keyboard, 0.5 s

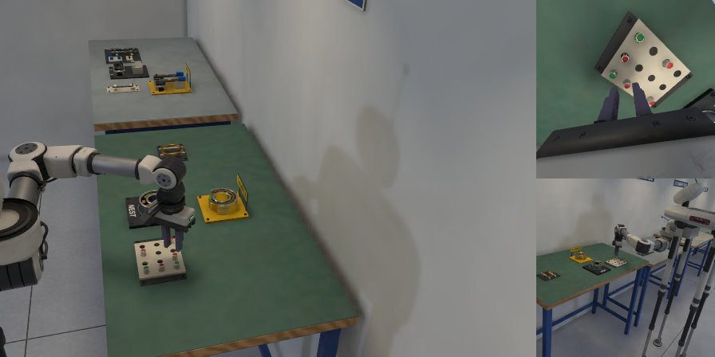R -197 886 1067, 0 100 1, -93 0 38, 24. Base. Camera 955, 3 53 85, 100 -6 0

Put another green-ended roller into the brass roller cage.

> d8 f21 s18
